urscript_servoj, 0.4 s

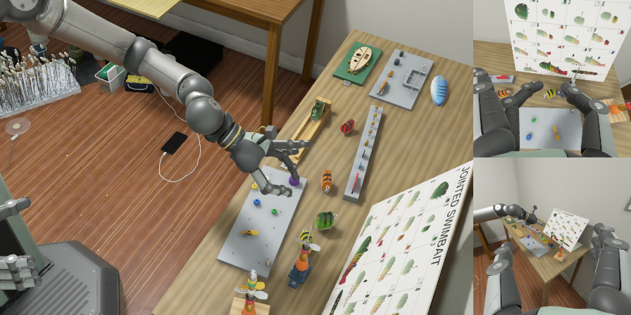R joints 5 27 15 140 -66 -4 146, 478 -99 415, 55 83 -7, 83 -54 16, 126, tips 0 -75 145, 23 74 147, 0 74 147, -23 74 147. L joints 19 42 -16 107 -23 -62 152, 694 369 236, 82 21 -54, 21 -98 -6, 28, tips 0 23 145, 23 -100 131, 0 -22 147, -23 -100 131. Torso joints 810. Base. Camera 971 -262 1075, -36 55 -75, 82 57 3
servoj([0.0829, 0.4690, 0.2658, 2.4392, -1.1435, -0.0680, 2.5491]) # right
rq_move(0) # right
set_thumb([0.000, -0.075, 0.145]) # right
set_index([0.023, 0.074, 0.147]) # right
set_middle([0.000, 0.074, 0.147]) # right
set_ring([-0.023, 0.074, 0.147]) # right
servoj([0.3269, 0.7272, -0.2731, 1.8666, -0.3935, -1.0768, 2.6515]) # left
rq_move(199) # left
set_thumb([0.000, 0.023, 0.145]) # left
set_index([0.023, -0.100, 0.131]) # left
set_middle([0.000, -0.022, 0.147]) # left
set_ring([-0.023, -0.100, 0.131]) # left
set_torso([0.810])
set_base([0.000, 0.000, 0.0000])

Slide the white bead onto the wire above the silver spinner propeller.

servoj([0.0843, 0.4692, 0.2649, 2.4396, -1.1437, -0.0692, 2.5510]) # right
servoj([0.2510, 0.7869, -0.3619, 1.9274, -0.0094, -1.2828, 2.6069]) # left
set_thumb([0.000, 0.024, 0.145]) # left
set_index([0.023, -0.103, 0.128]) # left
set_ring([-0.023, -0.103, 0.129]) # left
set_base([0.000, 0.000, -0.0001])
